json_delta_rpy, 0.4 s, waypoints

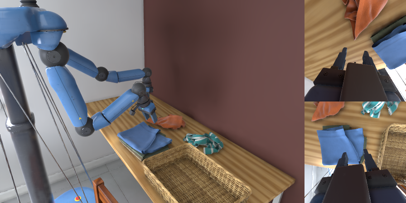R 526 -223 239, 40 15 -91, 34 -94 0, 50. L 684 131 182, 0 0 -100, -57 -82 0, 51. Base. Camera 12 -1162 805, 45 80 -39, 87 -49 0

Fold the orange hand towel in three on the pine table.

{"right": {"position": {"x": -0.1, "y": -0.3, "z": -94.9}}, "left": {"position": {"x": 0.1, "y": -0.8, "z": -99.4}, "rotation": {"roll": -0.1, "pitch": -0.4, "yaw": 0.0}}}
